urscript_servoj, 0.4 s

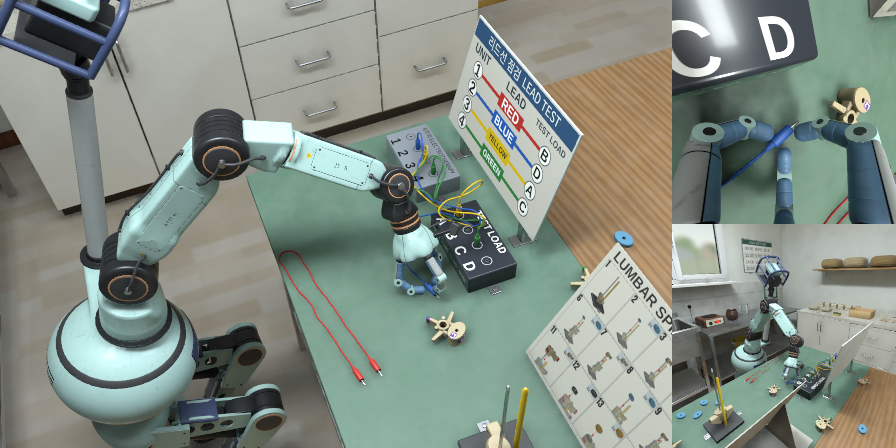R joints 12 23 88 -36 47 147, 560 -232 9, 13 -51 -85, -72 -63 27, 26, tips 0 -21 133, 18 10 133, -18 11 133. Torso joints 51. Base. Camera 178 -1123 1322, 15 65 -74, 94 -32 -10
servoj([0.2043, 0.3991, 1.5430, -0.6284, 0.8201, 2.5651])
rq_move(209)
set_thumb([0.000, -0.021, 0.133])
set_index([0.018, 0.010, 0.133])
set_middle([-0.018, 0.011, 0.133])
set_torso([0.051])
set_base([0.000, 0.000, 0.0000])

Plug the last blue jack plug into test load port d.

servoj([0.2047, 0.4093, 1.5418, -0.6337, 0.8113, 2.5726])
rq_move(218)
set_thumb([0.000, -0.016, 0.133])
set_index([0.014, 0.008, 0.133])
set_middle([-0.014, 0.008, 0.133])
set_base([0.000, 0.000, -0.0001])
